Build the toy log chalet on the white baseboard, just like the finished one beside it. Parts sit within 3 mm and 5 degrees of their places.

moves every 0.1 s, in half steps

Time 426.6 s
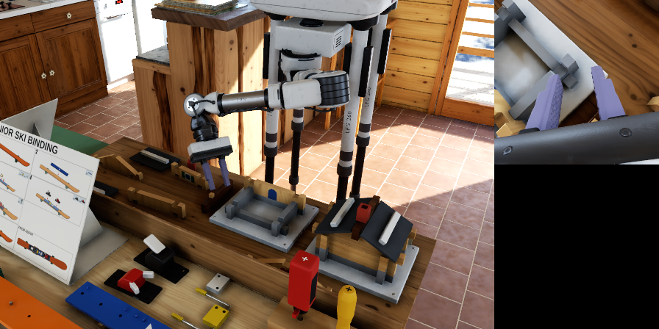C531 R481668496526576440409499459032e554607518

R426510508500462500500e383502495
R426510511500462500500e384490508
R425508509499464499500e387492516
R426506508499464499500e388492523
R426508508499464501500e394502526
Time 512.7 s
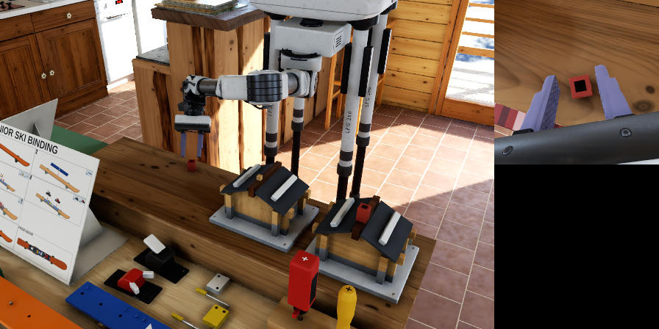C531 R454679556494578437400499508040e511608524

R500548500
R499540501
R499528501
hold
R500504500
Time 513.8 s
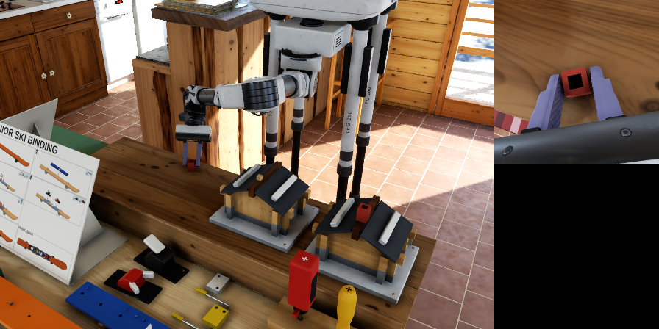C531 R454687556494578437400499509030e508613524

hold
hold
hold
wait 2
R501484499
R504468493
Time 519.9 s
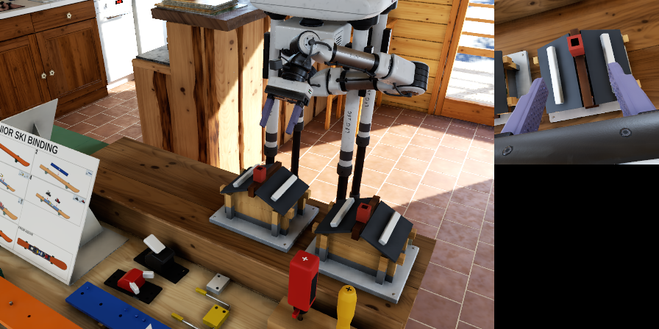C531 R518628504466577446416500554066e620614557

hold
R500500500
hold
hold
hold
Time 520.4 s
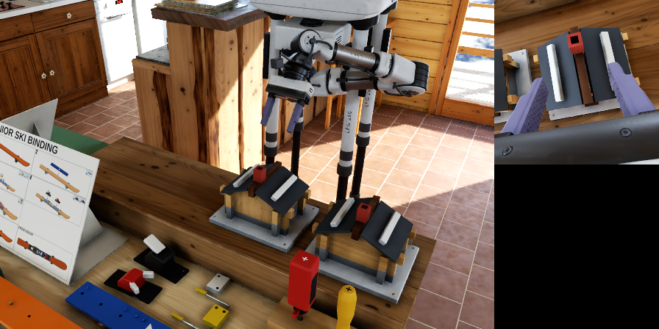C531 R518628505466577446416500554066e620614558

hold
hold
hold
hold
hold
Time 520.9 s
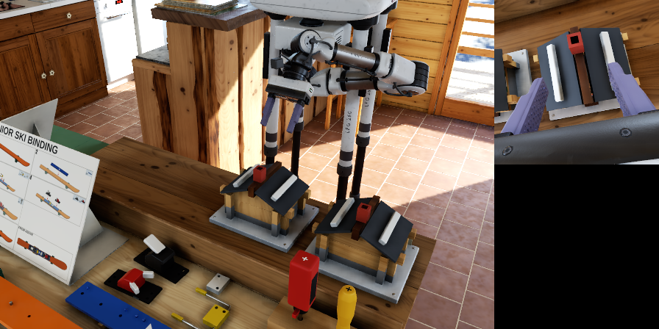C531 R518628505466577446416500554066e620614558

done
